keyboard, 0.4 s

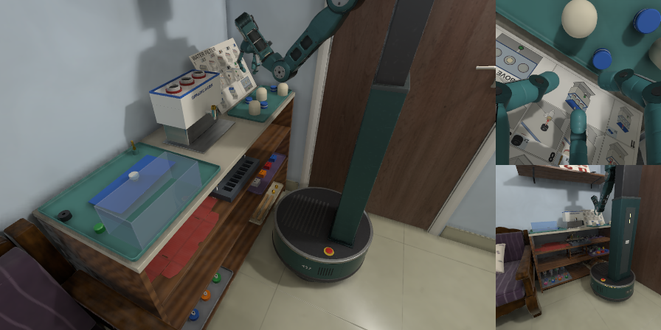R 6 409 1336, -2 99 13, -42 11 -90, 45, tips 0 -31 152, 27 16 152, -27 15 152. Base. Camera 1362, -1 61 79, 100 2 0

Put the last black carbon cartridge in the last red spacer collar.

> d57 f27 w56 k3 e16 x1
